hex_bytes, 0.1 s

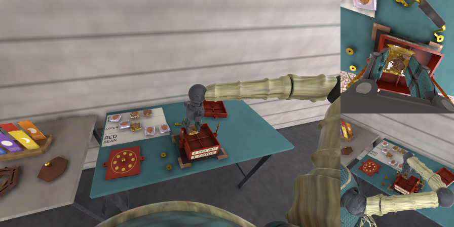R 127 556 510, 0 100 0, 97 0 23, 51. Base. Head -10 41. Camera 694, 0 66 75, 100 0 0

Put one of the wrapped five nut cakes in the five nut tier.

7FE7FB81D800800800907800800800800800
